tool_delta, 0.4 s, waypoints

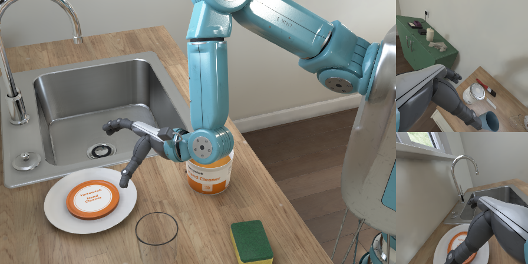R -174 615 708, -83 50 -25, -32 -6 94, 96, tips 15 -36 106, 21 130 107, 4 130 108. L 383 450 277, -77 48 43, 28 -35 89, 96, tips 15 12 123, 21 -106 124, 4 -106 125. Camera 755, 1 61 79, 100 -1 0

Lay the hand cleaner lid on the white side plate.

R503498495500500501500t500500499i500501500m500501500 L500500501500500500500
